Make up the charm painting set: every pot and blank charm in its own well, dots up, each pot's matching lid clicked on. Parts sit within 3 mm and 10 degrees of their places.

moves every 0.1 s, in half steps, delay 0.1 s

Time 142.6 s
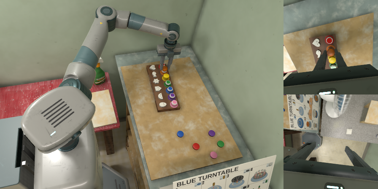C554 R556642215500600500525500403128e482604183 L550741475500600500598500518034e465663479

L497504499
L497512499
L497518499
L498518501
L498514501
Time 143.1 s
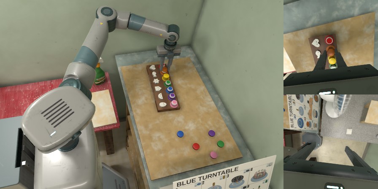C554 R556642215500600500525500403128e482604183 L550744475500600500598500518034e466664479

L498510501
hold
hold
hold
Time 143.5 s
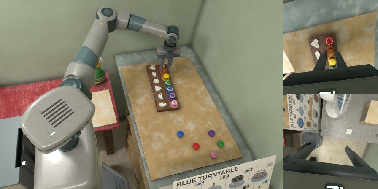C554 R555642215500600500525500403128e482604183 L550745475500600500598500518034e466664479

hold
L497500499500500500510
L497496499500500500508
L497492499
L499484498
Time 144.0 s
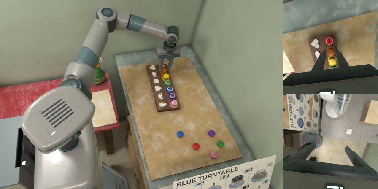C554 R556642215500600500525500403128e482604183 L550745475500600500598500518042e466664479

L499480496
L499480496
L499484496
L499490498500500500460
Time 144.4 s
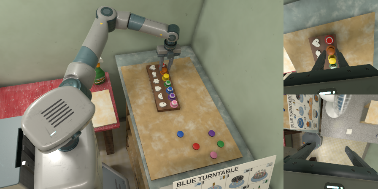C554 R555642215500600500525500403128e482604183 L550742475500600500598500518042e465663479

L499494498500500500460
L497496499500500500467
hold
L497498499
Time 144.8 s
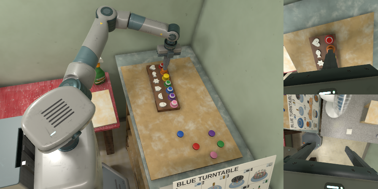C554 R556642215500600500525500403128e482604183 L550742475500600500598500518000e465663479

L498504501
L500510500
L500518500
L497522499
L497526499
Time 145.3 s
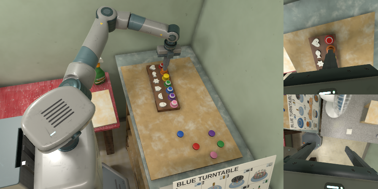C554 R555642215500600500525500403128e482604183 L550743475500600500598500518000e466664479

L496536499
L496544499
L497550499e506510500
L496552499e506510500
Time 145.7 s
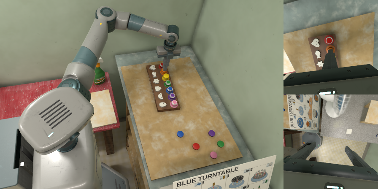C554 R555642214500600500525500403128e483604183 L550743475501600501598499519000e466664479

hold
hold
hold
hold
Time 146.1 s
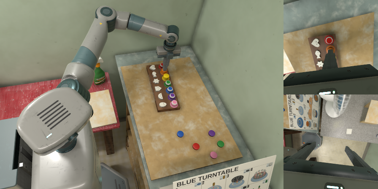C554 R555642214500600500525500403128e483604183 L550743475501600501598499519000e466663479

L496540499
L496526501
L496508501
L497492499
L499478490498502501500
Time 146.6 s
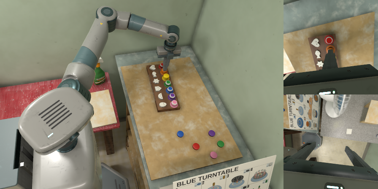C554 R555642214500600500525500403128e482604183 L550743475500600500598500518000e467663479

L502468476499504498500
L507466439499510498500
L511476401499514498500e528480490
L519488363500520500500e549474483
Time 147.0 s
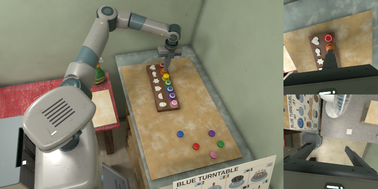C554 R555642215500600500525500403128e482604183 L551739467500600500599500514000e468661478

L525496337500524500500e568474477
L529498323500526500500e586470467
L527500318498526501540e598470458
L526498316498526501540
